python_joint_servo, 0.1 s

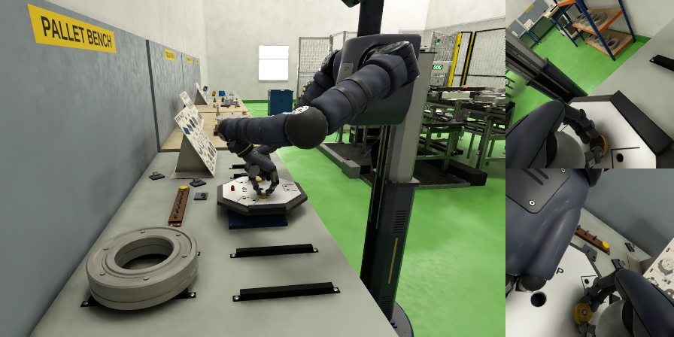R joints 31 12 -71 114 -3 -107 79, 407 9 79, 1 0 -100, 98 -18 1, 19, tips 11 29 123, 25 65 126, 6 62 125, -10 43 56, -22 42 50. L joints 64 31 -84 89 98 -103 -124, 404 148 84, 1 0 -100, 100 -7 1, 12, tips 18 -35 122, 23 -62 124, 5 -62 124, -10 -43 56, -22 -42 51. Torso joints 810. Base. Camera 495 1029 463, -6 -94 -32, -100 7 0
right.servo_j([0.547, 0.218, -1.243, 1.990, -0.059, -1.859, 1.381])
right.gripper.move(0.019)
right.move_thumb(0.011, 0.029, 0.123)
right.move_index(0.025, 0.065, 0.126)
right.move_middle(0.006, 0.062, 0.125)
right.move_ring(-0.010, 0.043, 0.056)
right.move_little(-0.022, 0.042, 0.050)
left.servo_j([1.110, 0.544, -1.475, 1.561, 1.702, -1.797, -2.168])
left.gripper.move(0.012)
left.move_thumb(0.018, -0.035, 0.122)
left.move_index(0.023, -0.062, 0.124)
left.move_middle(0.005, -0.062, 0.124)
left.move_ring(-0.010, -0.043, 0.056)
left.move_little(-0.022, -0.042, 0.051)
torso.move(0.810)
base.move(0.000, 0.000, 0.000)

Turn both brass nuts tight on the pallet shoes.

right.servo_j([0.548, 0.212, -1.243, 1.983, -0.060, -1.858, 1.384])
right.gripper.move(0.021)
right.move_thumb(0.009, 0.027, 0.123)
right.move_index(0.025, 0.066, 0.126)
right.move_middle(0.006, 0.064, 0.125)
right.move_little(-0.021, 0.042, 0.051)
left.servo_j([1.104, 0.544, -1.480, 1.550, 1.695, -1.792, -2.182])
left.gripper.move(0.021)
left.move_thumb(0.015, -0.025, 0.123)
left.move_index(0.023, -0.070, 0.125)
left.move_middle(0.006, -0.071, 0.125)
left.move_ring(-0.010, -0.041, 0.061)
left.move_little(-0.021, -0.040, 0.058)
